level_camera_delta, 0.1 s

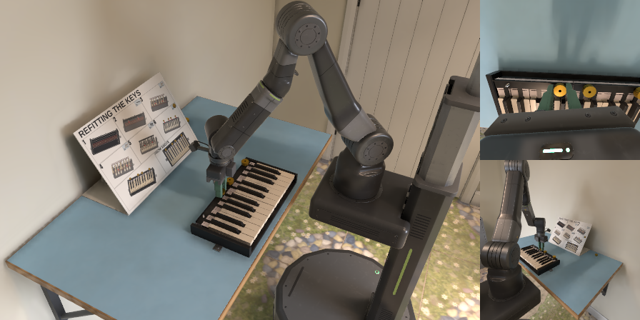R -50 943 1015, 0 100 0, 33 0 94, 23. Base. Camera 1004, 1 63 78, 100 -1 0

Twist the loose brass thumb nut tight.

R501501500500561500477 B500500500
